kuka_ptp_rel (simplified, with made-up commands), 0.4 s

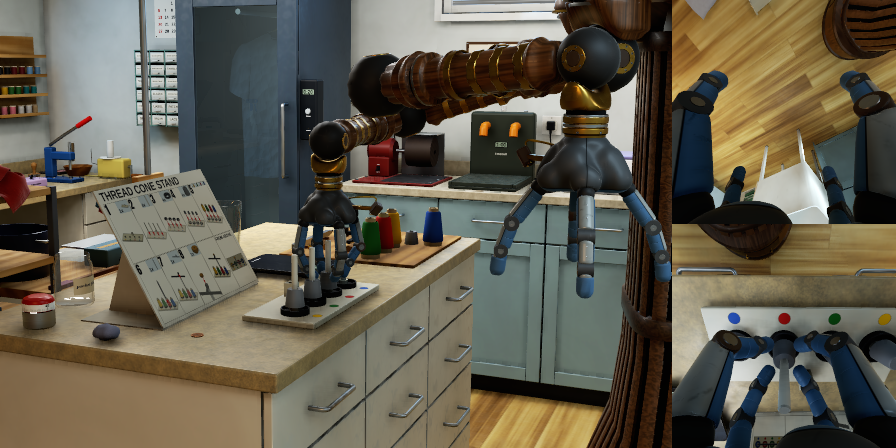R joints 13 72 -93 92 72 -88 46, 626 100 929, 0 0 -100, 84 54 0, 47, tips 0 -33 179, 33 0 179, 0 33 179, -33 0 179. L joints 27 84 86 119 -87 -96 -56, 150 747 1098, 0 0 -100, 0 -100 0, 195, tips 0 110 179, 110 0 179, 0 -110 179, -110 0 179. Torso joints 405. Base. Camera 248 2052 1376, 18 -97 -17, -98 -18 0

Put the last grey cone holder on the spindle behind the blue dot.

R: PTP_REL {A1 0.68, A2 4.71, A3 4.03, A4 3.59, A5 4.95, A6 -4.53, A7 1.72}
R: GRIP(46.9)
L: PTP_REL {A1 0.00, A2 0.08, A3 -0.12, A4 0.01, A5 -0.13, A6 -0.06, A7 -0.01}
SET_torso({t1 -1.2})
